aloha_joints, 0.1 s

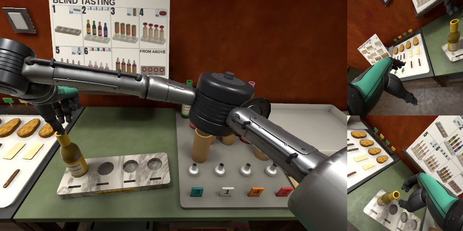R joints 90 3 -77 81 45 -95 78, 539 104 233, 0 1 -100, 99 -12 0, 29, tips 14 24 124, 23 68 126, 7 68 125, -10 42 56, -22 42 51. L joints 79 99 -66 126 78 -62 32, 431 370 241, 0 0 -100, -100 0 0, 96, tips 15 12 123, 21 -106 124, 4 -106 125, -13 -107 122, -28 -104 102. Torso joints 271. Base. Head -22 33. Camera 125 -31 537, 72 -31 -62, -37 -93 4
[1.374, 1.722, -1.148, 2.204, 1.356, -1.088, 0.564, 1.00, 0.015, 0.012, 0.123, 0.021, -0.106, 0.124, 0.004, -0.106, 0.125, -0.013, -0.107, 0.122, -0.028, -0.104, 0.102, 1.565, 0.052, -1.345, 1.411, 0.793, -1.653, 1.360, 0.30, 0.014, 0.024, 0.124, 0.023, 0.068, 0.126, 0.007, 0.068, 0.125, -0.010, 0.042, 0.056, -0.022, 0.042, 0.051, 0.271, 0.000, 0.000, 0.000, -0.376, 0.580]

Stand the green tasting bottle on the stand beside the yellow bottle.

[1.374, 1.721, -1.148, 2.204, 1.355, -1.089, 0.565, 1.00, 0.015, 0.012, 0.123, 0.021, -0.106, 0.124, 0.004, -0.106, 0.125, -0.013, -0.107, 0.122, -0.028, -0.104, 0.102, 1.579, 0.180, -1.290, 1.535, 0.826, -1.707, 1.329, 0.46, 0.015, 0.017, 0.124, 0.023, 0.076, 0.126, 0.007, 0.076, 0.125, -0.010, 0.040, 0.062, -0.022, 0.040, 0.056, 0.271, 0.000, 0.000, 0.000, -0.374, 0.578]
